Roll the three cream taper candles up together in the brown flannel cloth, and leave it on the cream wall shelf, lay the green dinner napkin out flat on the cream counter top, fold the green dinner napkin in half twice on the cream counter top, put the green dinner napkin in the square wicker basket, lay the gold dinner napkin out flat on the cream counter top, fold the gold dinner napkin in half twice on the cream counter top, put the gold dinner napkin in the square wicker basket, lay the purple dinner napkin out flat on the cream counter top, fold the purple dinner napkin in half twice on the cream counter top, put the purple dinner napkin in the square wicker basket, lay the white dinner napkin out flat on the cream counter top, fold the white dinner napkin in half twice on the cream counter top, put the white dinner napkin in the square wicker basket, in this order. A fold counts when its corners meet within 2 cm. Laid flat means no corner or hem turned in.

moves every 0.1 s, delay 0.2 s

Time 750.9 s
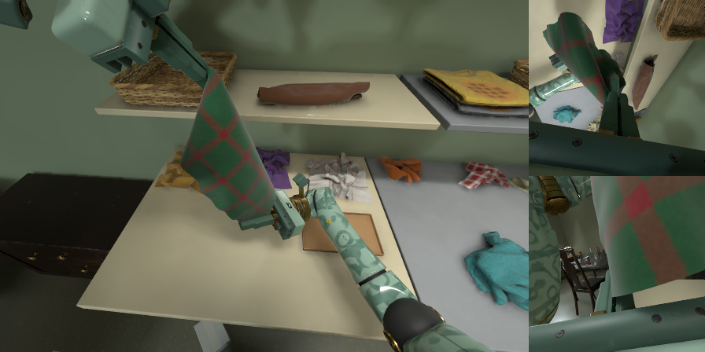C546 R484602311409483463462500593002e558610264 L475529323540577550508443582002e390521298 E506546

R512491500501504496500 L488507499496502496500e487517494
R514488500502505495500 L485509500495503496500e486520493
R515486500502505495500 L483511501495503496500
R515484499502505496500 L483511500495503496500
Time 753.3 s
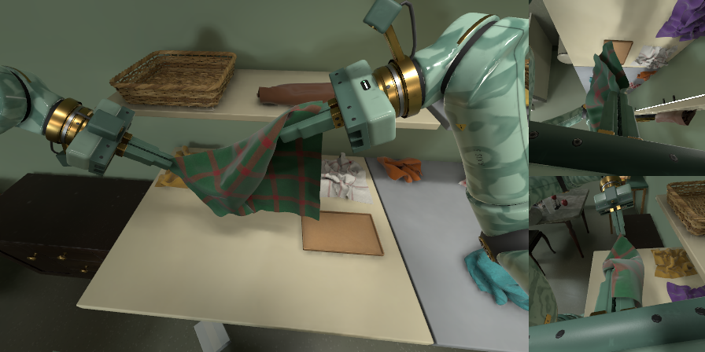C546 R502545315412547510503484599002e592575285 L453570323578562507509478597002e363552267 E506546

R488475504503504493500 L507515498496501495500
R488477503503504493500 L507514498496501495500
R488480503503504494500 L506513498496501495500
R489482502503503494500e486473509 L505512498496501495500
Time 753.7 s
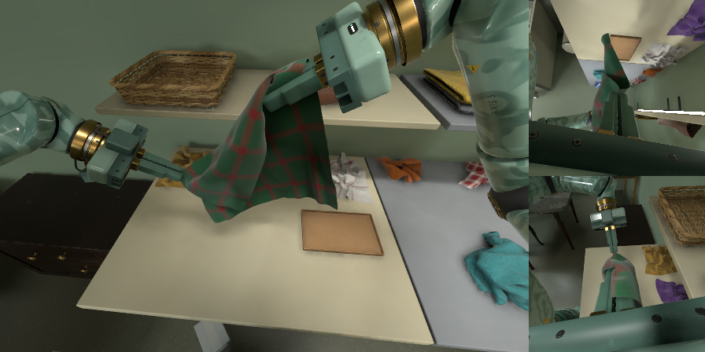C546 R497534317419556517506479598002e589558293 L456577322583556502509484598002e363555267 E506546

R491485502502503494500 L505510499496501495500
R492489502502503495500 L504509499496501495500
R494491502502503497500 L502507499497501496518
R496493500 L501505499498501497500
